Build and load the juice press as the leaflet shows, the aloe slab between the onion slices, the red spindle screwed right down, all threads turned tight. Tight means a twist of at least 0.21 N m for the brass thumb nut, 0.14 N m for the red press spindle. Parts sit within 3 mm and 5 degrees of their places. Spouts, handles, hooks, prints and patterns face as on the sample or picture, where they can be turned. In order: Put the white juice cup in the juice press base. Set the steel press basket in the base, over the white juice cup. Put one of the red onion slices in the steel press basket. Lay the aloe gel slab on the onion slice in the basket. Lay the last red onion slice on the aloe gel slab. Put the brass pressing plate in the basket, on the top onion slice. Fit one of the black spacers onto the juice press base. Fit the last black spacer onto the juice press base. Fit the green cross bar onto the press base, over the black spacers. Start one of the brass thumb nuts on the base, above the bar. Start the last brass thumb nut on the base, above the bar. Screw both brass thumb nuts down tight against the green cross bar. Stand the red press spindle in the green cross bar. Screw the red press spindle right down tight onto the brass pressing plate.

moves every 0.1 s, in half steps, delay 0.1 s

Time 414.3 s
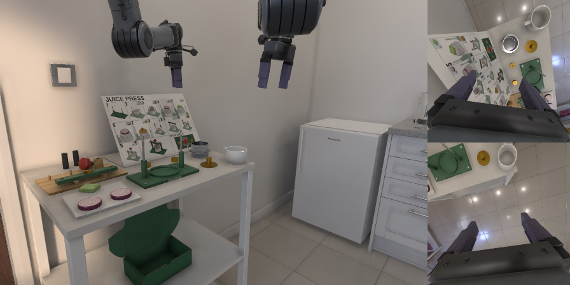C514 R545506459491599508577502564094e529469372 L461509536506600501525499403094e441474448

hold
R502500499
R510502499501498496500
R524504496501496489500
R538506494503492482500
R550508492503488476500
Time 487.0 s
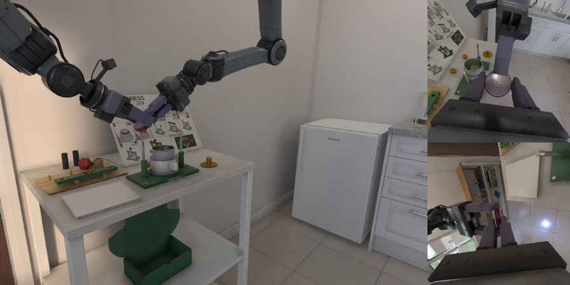C514 R454527430442558443542581541013e554472515 L452529428561550561571500429057e395437336

R500500500500500500497
hold
hold
R500500500500500500497
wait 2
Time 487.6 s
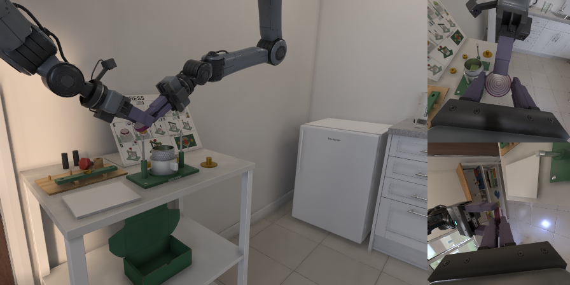C514 R454527430442558443542581541010e554472515 L452529428561550561571500429057e395437336

L500500500500500500517
hold
hold
hold
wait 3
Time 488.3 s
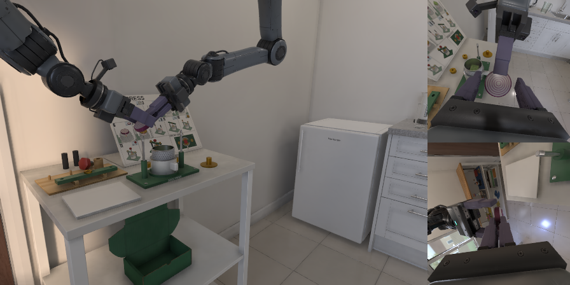C514 R454527430442558443542581541010e554472515 L452529428561550561571500429074e395437336

hold
R509492508 L493494492
R516486518500502500500 L481490487
R516496535503510497500 L464496499492492501500
R515514550504518492500 L448504515481484500497
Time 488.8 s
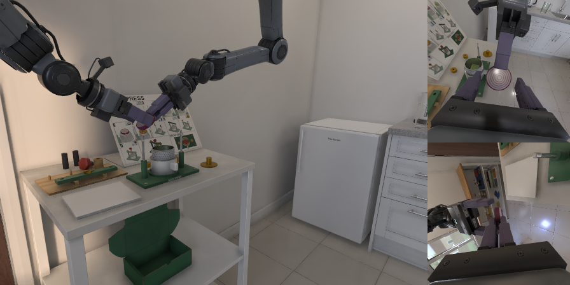C514 R455526432442558443542581541010e557471516 L450528427561550561571500429074e394435335

R511524558504524488500 L439514531475480502500
R506532557504528488500 L436522542473476503500
R506534557505530490500 L437526544473472503500
R508534556504530492500 L435526545473470503497
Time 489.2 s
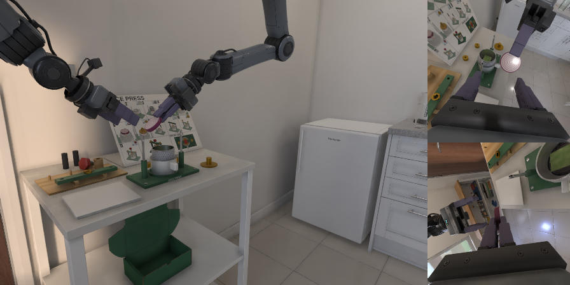C514 R457530444438565456554576535010e563468517 L437530433552561560580490441072e393435337

R506534557504530494500 L435526545473470503497
R505534559504530494500 L435524545476470504497
R506534557504530494500 L436524542478468505497
R506532555503530497500 L434524543478468505497
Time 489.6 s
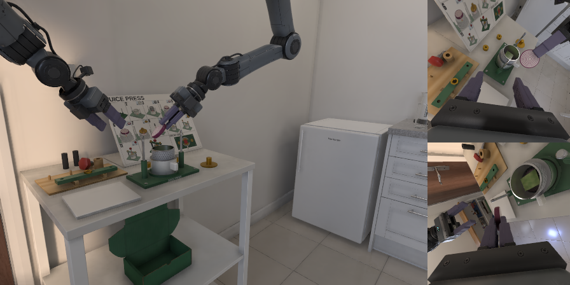C514 R459538456433569472565572524010e568467515 L423536443537573557591482464066e392441342

R505530553504528499500 L435524545480468504497
R504526549504526499500 L435524545483466506497
R505518534502520499500 L434524543485464505497
R502510518501512502500 L434522543487464504497
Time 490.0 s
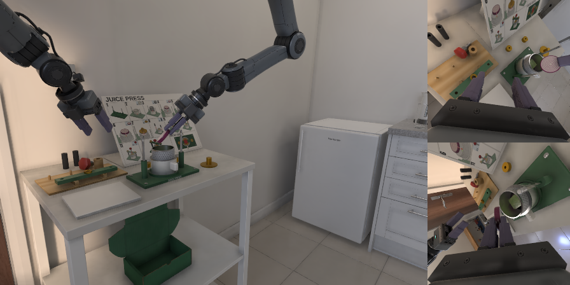C514 R460544468431571489570570511010e571467512 L409541452520582553598482491060e392448349

R499506511 L434522543487464506497
R499502504500502500500 L434522543488464508497
L434520543490464508497
L434520543492462507497
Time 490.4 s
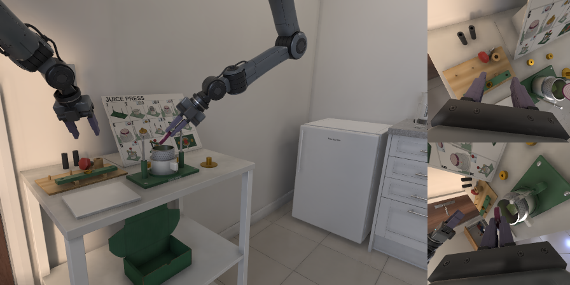C514 R461546471430571493570571507010e572468511 L394546462503588548597486519054e393455358

R500500500 L434522543494462508497
L434522543497462509497
L434520543497462511497
L434518543499464511497
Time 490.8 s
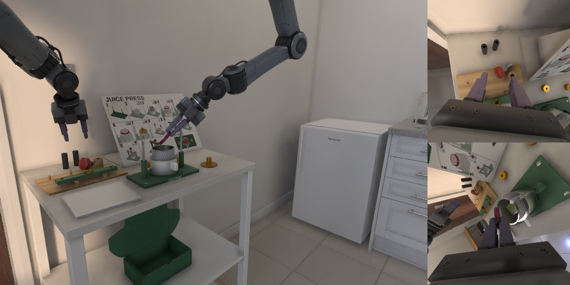C514 R461546471430571493571571507010e572468510 L380551471485589542588493547048e395461369

L439518539501466510497
L448516534501470510497
L464510525503478508497
L478506516502486506497
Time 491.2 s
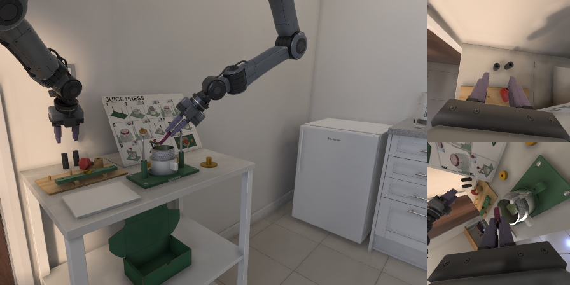C514 R461546471430571493571571507010e572468511 L367555480468588536574499568042e397466381

L489504506501494502497
L497500503500498500497
L496500499501500502497
L500500500501500502497
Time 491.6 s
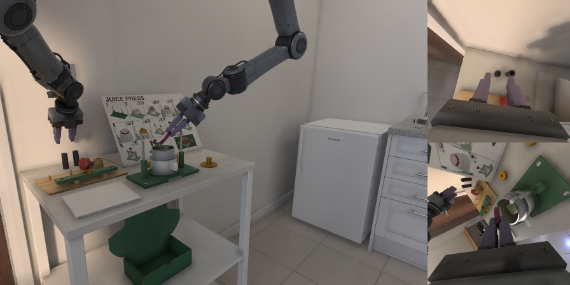C514 R461546471430571493571571507010e572468511 L364556482464587535569499572036e398467385

L502500499500500500497
L500500500500500500497
hold
hold
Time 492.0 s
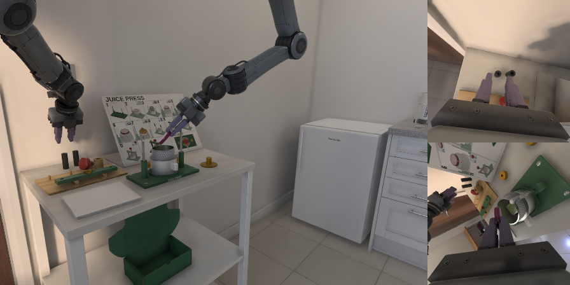C514 R461546471430571493570571507010e572468511 L363556482464586535569500572030e398467385

R494508500
R487518500
R487528500
R492536501
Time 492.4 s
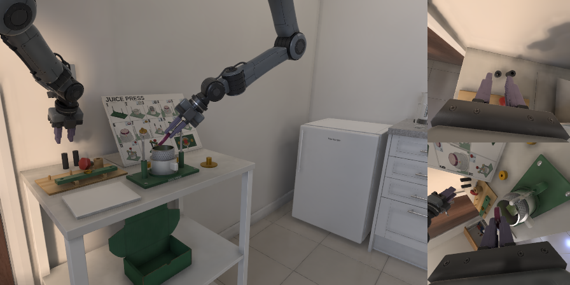C514 R459548471430571493570571507010e571469510 L363556482464586535569500572030e398467385

R496536499
R499530498
R502524499502500499500
R503516501
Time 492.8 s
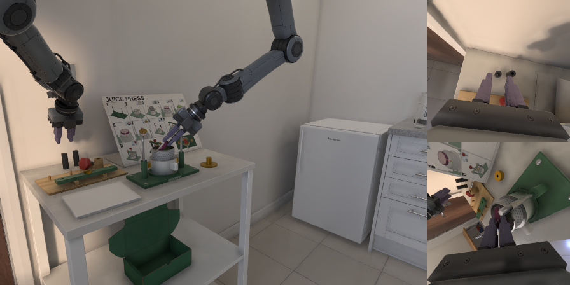C514 R458555471430571493570571507010e568471508 L363556482464586535569500572030e398467385

R500508500
hold
hold
R500502500500500500505
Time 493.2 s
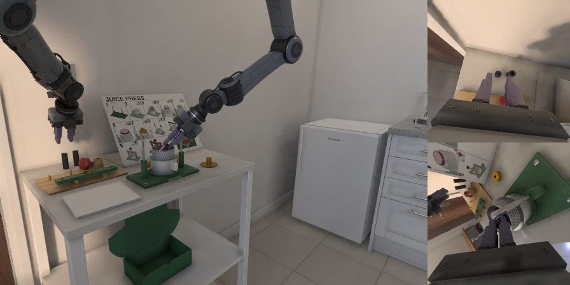C514 R458557471430571493570571507010e567472507 L363556482464586535569500572030e398467385

hold
hold
hold
hold
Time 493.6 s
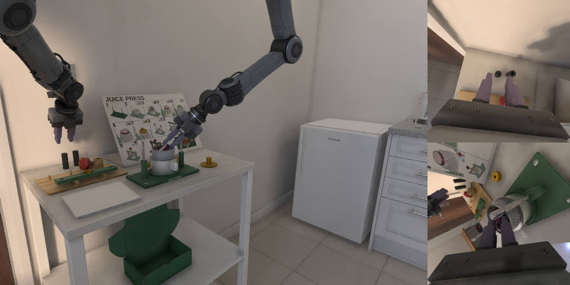C514 R458558471430571493570571507015e567472507 L363556482464586535569500572030e398467385

hold
R500498500
R503496501
R506494500
